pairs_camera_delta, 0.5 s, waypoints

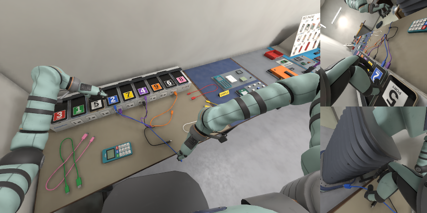R 97 193 487, -10 51 85, -70 57 -43, 12, tips 14 22 90, 14 57 91, 5 36 62. L -295 -33 569, 4 44 90, -99 15 -3, 14, tips 14 -21 90, 14 -58 91, 5 -36 62. Base. Head -9 46. Camera 1329, 2 -58 -82

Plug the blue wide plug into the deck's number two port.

R: position x=+0 y=+9 z=+11 rotation rx=+0.1 ry=+0.1 rz=+0.0 grip=+1 thumb thumb_x=+0 thumb_y=+0 thumb_z=+0 index index_x=+1 index_y=+0 index_z=+0 middle middle_x=+0 middle_y=+0 middle_z=+0 | L: position x=+0 y=+0 z=+0 rotation rx=+0.0 ry=+0.1 rz=-0.1 grip=+1 thumb thumb_x=+0 thumb_y=+0 thumb_z=+1 index index_x=+0 index_y=+0 index_z=+0 middle middle_x=+0 middle_y=+0 middle_z=+0 | base forward=+0 left=+0 turn_left=+0.0
